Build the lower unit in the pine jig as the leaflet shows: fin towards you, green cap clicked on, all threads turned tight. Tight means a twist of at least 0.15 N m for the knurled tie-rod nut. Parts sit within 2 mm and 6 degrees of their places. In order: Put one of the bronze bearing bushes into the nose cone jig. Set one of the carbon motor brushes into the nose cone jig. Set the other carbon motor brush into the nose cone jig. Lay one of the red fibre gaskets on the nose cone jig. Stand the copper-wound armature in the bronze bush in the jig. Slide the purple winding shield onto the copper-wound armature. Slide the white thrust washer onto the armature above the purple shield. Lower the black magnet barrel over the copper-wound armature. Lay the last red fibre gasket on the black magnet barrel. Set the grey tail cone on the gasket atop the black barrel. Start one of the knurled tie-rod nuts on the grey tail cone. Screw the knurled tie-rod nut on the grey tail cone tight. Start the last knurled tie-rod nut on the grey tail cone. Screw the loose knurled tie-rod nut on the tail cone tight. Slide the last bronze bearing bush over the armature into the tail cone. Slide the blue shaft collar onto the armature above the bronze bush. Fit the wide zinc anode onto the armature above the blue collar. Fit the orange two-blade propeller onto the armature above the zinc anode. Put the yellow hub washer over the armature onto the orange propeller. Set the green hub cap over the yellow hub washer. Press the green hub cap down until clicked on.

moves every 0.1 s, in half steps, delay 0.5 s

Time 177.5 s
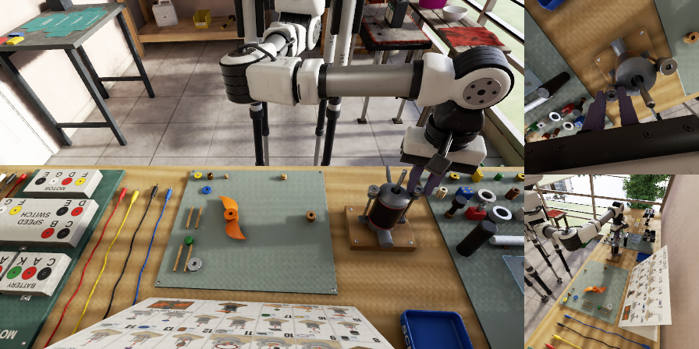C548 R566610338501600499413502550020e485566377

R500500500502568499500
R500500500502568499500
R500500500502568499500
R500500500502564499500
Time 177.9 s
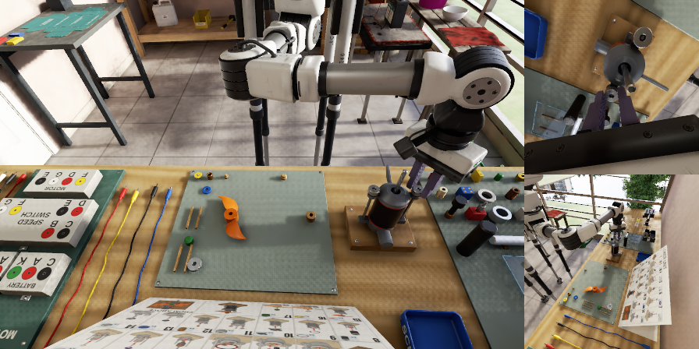C548 R566610338501600499453502588020e485564377

R498500501501548498500
R498500501501532498500
R500500500502524499500
R500500500502522501500
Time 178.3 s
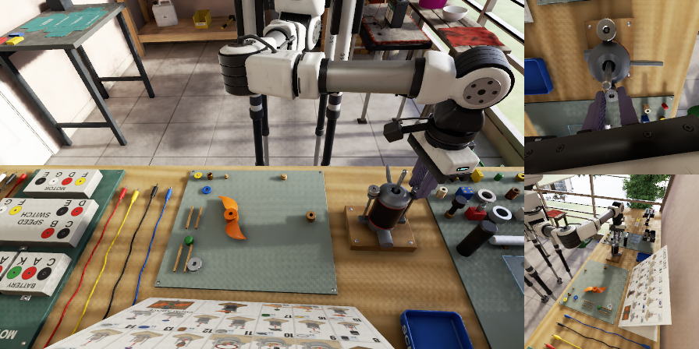C548 R566610338501600499501501600020e485562377

R500500500500524500500
R500500500500524500500
R500500500500524500500e498502501
R500500500500524500500
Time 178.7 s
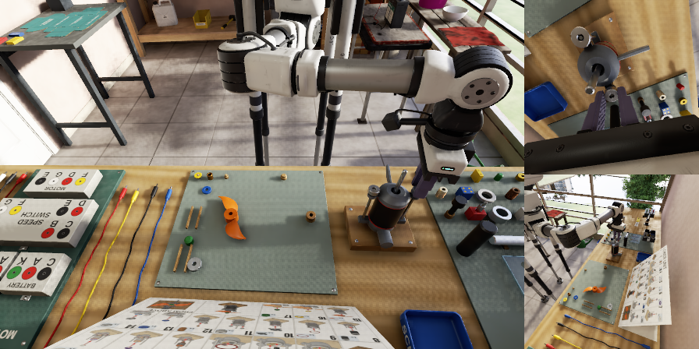C548 R566610338502600499529500596020e485561377

R500500500500500500500
hold
hold
hold
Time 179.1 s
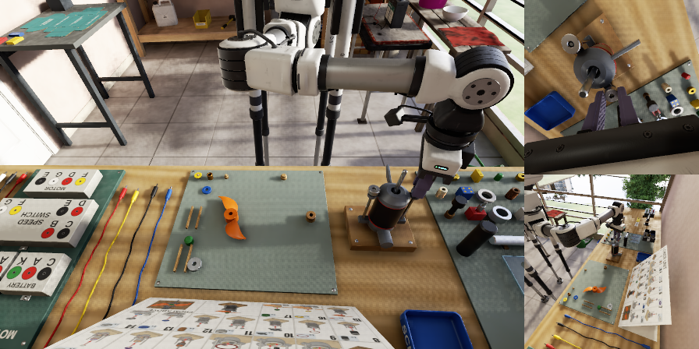C548 R566610338501600499544500590020e485560377

hold
R500500500500508500500
R500500500500518500500
R500500500500524500500
